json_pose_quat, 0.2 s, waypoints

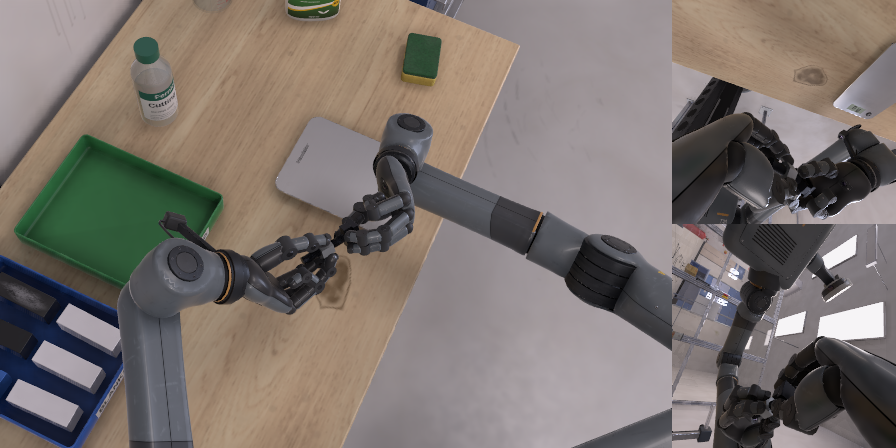R 482 210 264, -27 96 12, -82 -29 49, 7, tips 17 37 122, 25 60 123, 6 60 123, -14 43 57. L 474 252 271, 23 -97 1, 39 10 92, 11, tips 16 -34 123, 25 -63 124, 6 -60 123, -13 -42 57. Camera 88 456 1223, 39 -22 -89, -35 -93 8
{"right": {"position": [0.482, 0.210, 0.264], "rotation": [0.285, -0.408, 0.523, 0.692], "gripper": 0.007, "thumb": [0.017, 0.037, 0.122], "index": [0.025, 0.060, 0.123], "middle": [0.006, 0.060, 0.123], "ring": [-0.014, 0.043, 0.057]}, "left": {"position": [0.474, 0.252, 0.271], "rotation": [0.707, 0.668, 0.223, -0.065], "gripper": 0.011, "thumb": [0.016, -0.034, 0.123], "index": [0.025, -0.063, 0.124], "middle": [0.006, -0.060, 0.123], "ring": [-0.013, -0.042, 0.057]}}

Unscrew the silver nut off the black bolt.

{"right": {"position": [0.487, 0.210, 0.266], "rotation": [0.522, -0.641, 0.275, 0.491], "gripper": 0.001, "thumb": [0.020, 0.058, 0.113], "index": [0.024, 0.048, 0.119], "middle": [0.006, 0.051, 0.118], "ring": [-0.013, 0.043, 0.057]}, "left": {"position": [0.474, 0.255, 0.269], "rotation": [0.615, 0.519, 0.478, -0.351], "gripper": 0.000, "thumb": [0.020, -0.052, 0.116], "index": [0.024, -0.050, 0.120], "middle": [0.006, -0.054, 0.120], "ring": [-0.013, -0.041, 0.058]}}
